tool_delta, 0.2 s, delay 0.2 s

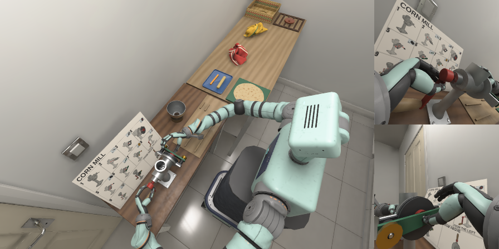R -92 792 326, -45 33 -83, -78 -60 18, 52, tips 13 7 104, 18 72 105, 3 72 105. L -173 834 151, 50 17 85, 86 1 -50, 12, tips 12 -27 104, 17 -52 105, 3 -52 105. Base. Camera 982, 0 86 51, 100 0 0

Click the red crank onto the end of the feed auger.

R500501501499500500485t501507500i500500500m500500500 L501500505500500500488t504475489i499515494m500511495
